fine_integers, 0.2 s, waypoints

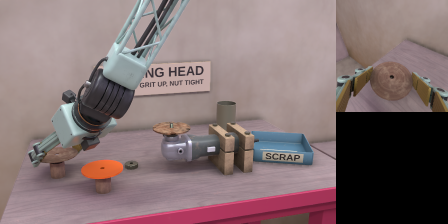R 975 -547 72, 40 -68 -62, -86 -51 0, 112. Camera 891 392 437, -23 -93 -27, -97 25 -1
97538,-54693,7150,21633,-12383,10523,11246

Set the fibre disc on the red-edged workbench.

97527,-54589,6450,21631,-12378,10530,11192
